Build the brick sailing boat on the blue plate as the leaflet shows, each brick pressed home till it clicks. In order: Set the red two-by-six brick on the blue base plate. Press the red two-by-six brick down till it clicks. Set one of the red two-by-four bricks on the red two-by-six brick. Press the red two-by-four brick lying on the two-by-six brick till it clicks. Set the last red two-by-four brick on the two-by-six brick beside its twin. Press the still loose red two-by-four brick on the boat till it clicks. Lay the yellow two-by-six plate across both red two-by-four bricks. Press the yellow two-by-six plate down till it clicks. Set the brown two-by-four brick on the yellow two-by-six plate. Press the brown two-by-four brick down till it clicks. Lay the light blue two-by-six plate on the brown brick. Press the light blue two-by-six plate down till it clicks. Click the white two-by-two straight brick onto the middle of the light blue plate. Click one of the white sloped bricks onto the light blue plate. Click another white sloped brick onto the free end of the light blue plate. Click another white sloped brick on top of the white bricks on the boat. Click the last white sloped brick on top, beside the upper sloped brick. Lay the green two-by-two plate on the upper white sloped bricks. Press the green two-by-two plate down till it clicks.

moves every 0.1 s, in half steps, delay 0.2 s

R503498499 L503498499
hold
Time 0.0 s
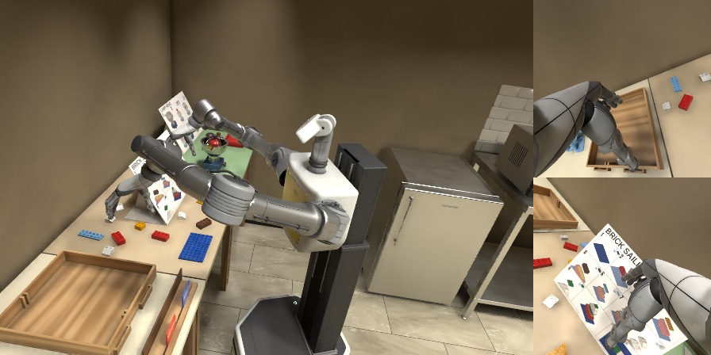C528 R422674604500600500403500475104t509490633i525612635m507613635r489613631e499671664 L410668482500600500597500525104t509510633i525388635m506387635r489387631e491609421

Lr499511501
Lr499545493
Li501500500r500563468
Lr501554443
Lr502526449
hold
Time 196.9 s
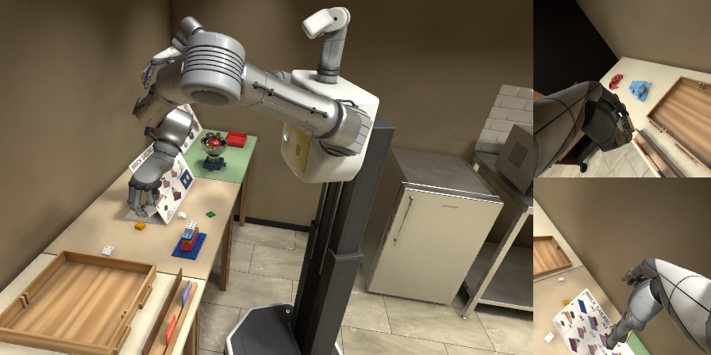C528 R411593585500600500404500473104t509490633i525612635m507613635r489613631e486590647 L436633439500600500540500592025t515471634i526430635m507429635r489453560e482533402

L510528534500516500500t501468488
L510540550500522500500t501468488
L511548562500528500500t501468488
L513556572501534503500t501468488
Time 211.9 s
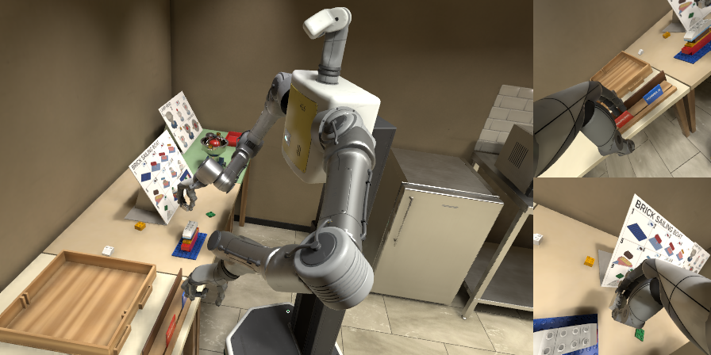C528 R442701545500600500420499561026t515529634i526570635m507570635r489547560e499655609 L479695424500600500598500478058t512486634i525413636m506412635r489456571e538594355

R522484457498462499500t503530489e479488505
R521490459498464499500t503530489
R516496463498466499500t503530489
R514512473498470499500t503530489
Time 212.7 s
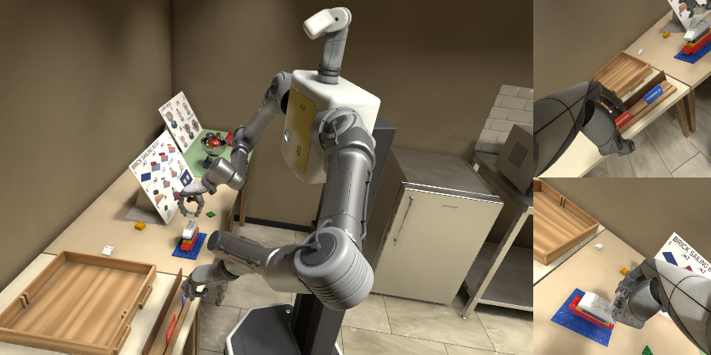C528 R449701528500600501401500513026t515528634i526570635m507570635r489547560e493651612 L479695424500600500598500478058t512486634i525413636m506412635r489456571e538594355

R502508501t503530489
Rt503530489
Rt503530489
R502498501499500502500t503530489
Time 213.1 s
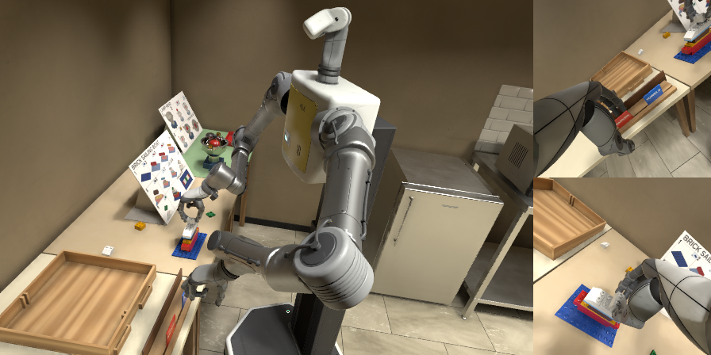C528 R449705528501600500401501512026t515528634i526570635m507570635r489547560e494651612 L479695424500600500598500478058t512486634i525413636m506412635r489456571e538594355

R502502501501502503500t503530489e495498497
R504506502503504504500t503530489
R502506501t503530489
R502506501t503530489
R501504503t503530489
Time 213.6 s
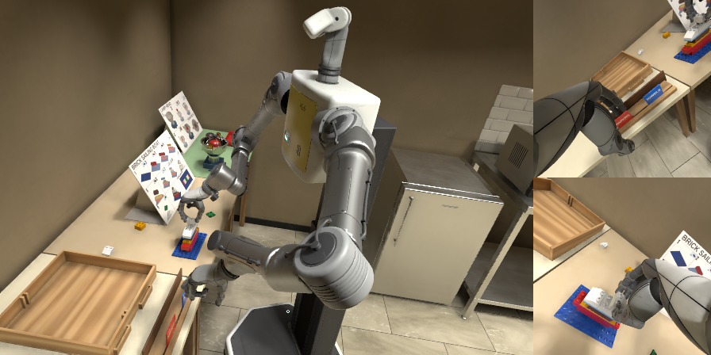C528 R449706528499600501401499513026t515528634i526570635m507570635r489547560e494651611 L479695424500600500598500478058t512486634i525413636m506412635r489456571e538594355

R501506503t503530489
Rt503530489
Rt503530489
Rt504530489
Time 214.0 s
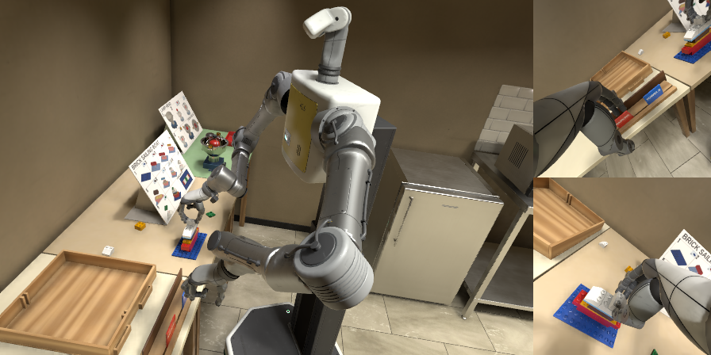C528 R449707528499600501401499513026t515528634i526570635m507570635r489547560e494651611 L479695424500600500598500478058t512486634i525413636m506412635r489456571e538594355

Rt504530489
Rt504530489
R502506501t504530489
R502510501t504530489
R504514502t504530489i498485495
R504520502t504531489 L499500502
R502520501501500498500t504532489i498484495
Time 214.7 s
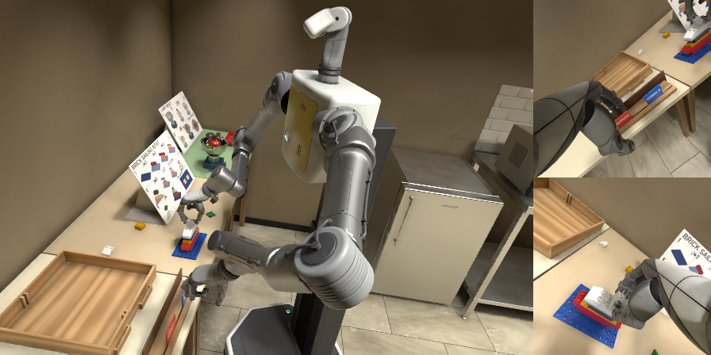C528 R449707528498600501401498513025t515528634i526570635m507570635r489547560e494652611 L479695424500600500598500478058t512486634i525413636m506412635r489456571e538594355

Rt504535487i497482494m499483493
R504518502t504536486
Rt504537486i497482494
R504516502t504537486m498483493
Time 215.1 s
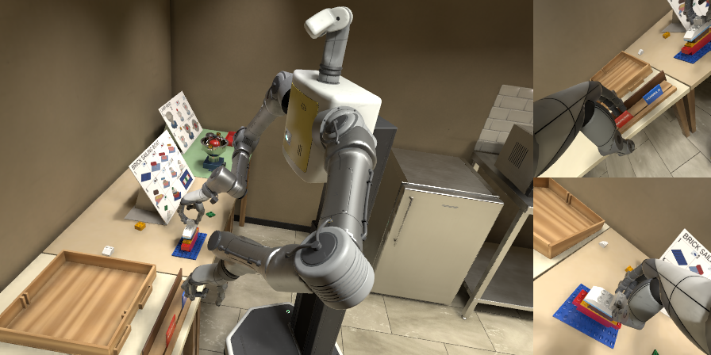C528 R449707528498600501401498513025t515528634i525570635m508569635r489547560e494652610 L479695424500600500598500478058t512486634i525413636m506412635r489456571e538594355

R504506502t504537486
R504498502t504537486
R504494502t504536486
R504492502t504535487
R503494504t504534487i498482494m499483493
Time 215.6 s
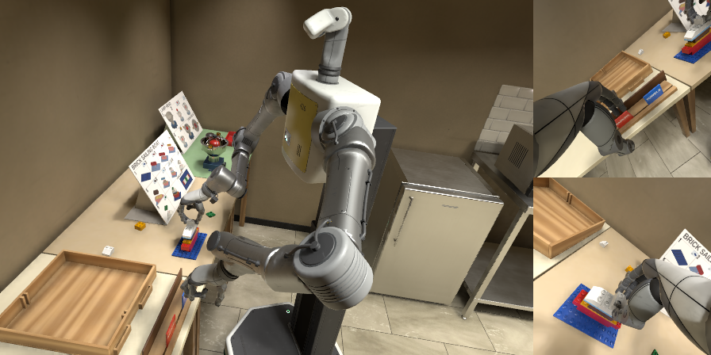C528 R449707528499600501401499513025t515528634i525570635m507570635r489547560e494652610 L478695424500600500598500478058t513486634i525413636m506412635r489456571e538594355

Rt504534487m499484493
R503502504t503534488i498483494
R501506503t503533488
R501510503t503533488
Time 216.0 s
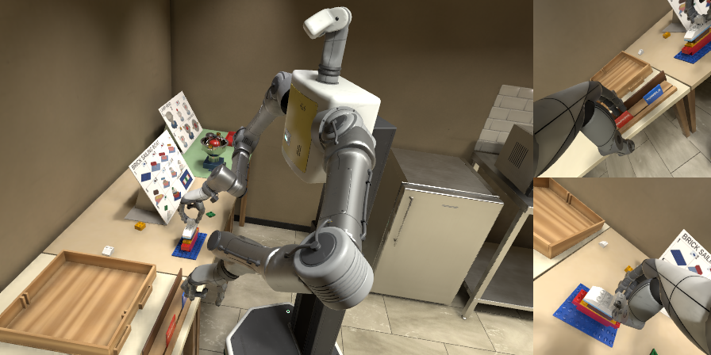C528 R449706528499600501401499513025t515528634i526570635m506570635r489547560e495652611 L479695424500600500598500478058t512486634i525413636m506412635r489456571e538594355

R502512501t503533488
R502516501t503533488i497484495e496500498
R502520501t503534488e496500498
Rt504534488i497483495e498502499
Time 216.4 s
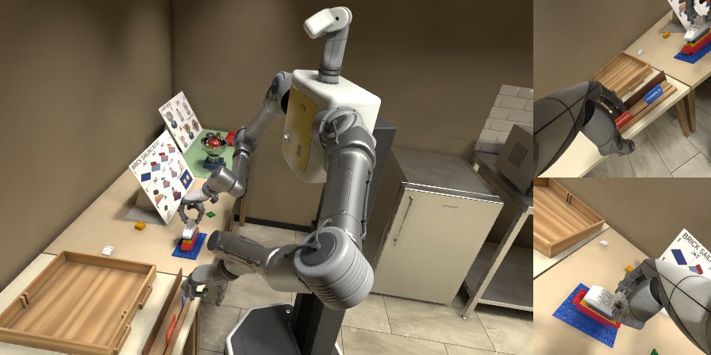C528 R449707528498600501401498513025t515528634i526569635m506569634r489547560e495652611 L479695424500600500598500478058t512486634i525413636m506412635r489456571e538594355

R503514504t504534487i498483494
R503512504t504535487
Rt504534487
Rt503527492i498487496m500488496
R504506502500500500500t501509498i499496499m500496499
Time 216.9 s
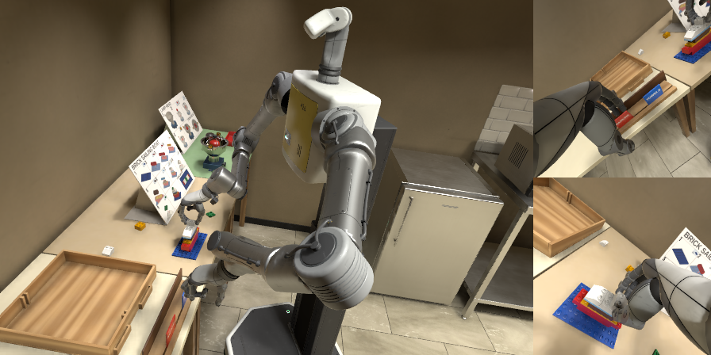C528 R449708528499600501401499513025t515528634i525569635m506569634r489547560e494652611 L479695424500600500598500478058t512486634i525413636m506412635r489456571e538594355

R502500501t500499500i500501500m499500500
R502498501m500501500
R502498501499500502500i500501500
R504496502t500500499m500501500
R504492502t500498500i500503500m500503500
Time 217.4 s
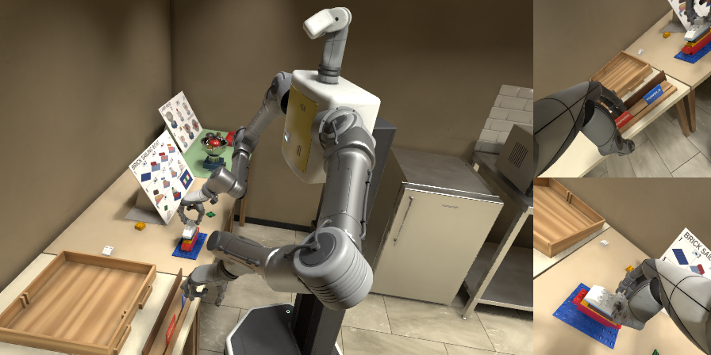C528 R449708528499600501401499513029t514525634i525571635m506571635r489547560e494652611 L478695424500600500598500478058t512486634i525413636m506412635r489456571e538594355

R502478501t499495500i500507500m500507500r500499503
R502460501t499493500i500510500m500510500r500497506
R500440500t499492500i500511500m501511500r500497507e481490502
R496428500t499491500i500511500m501511500r500498507e473488500
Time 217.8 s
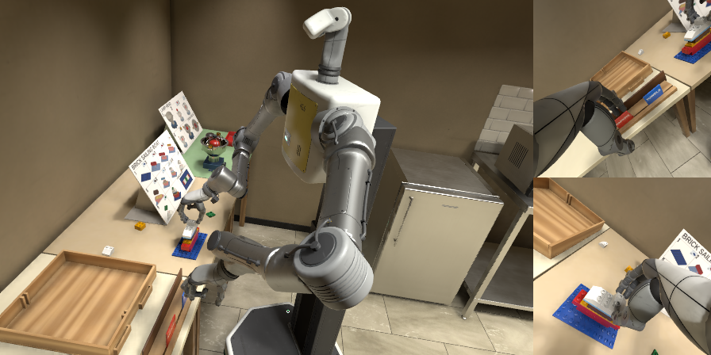C528 R449705528498600501401498513038t514522634i525576635m506576635r489546562e494651611 L479695424500600500598500478058t512486634i525413636m506412635r489456571e538594355

R483418494500502500500t498490500i500511500m501511500e463490488
R466422487501504498500i500508500m500508500r500500503e455492475
R439454478501506498500m500505500e447494462
R417496469501506498500r500500501e448496456
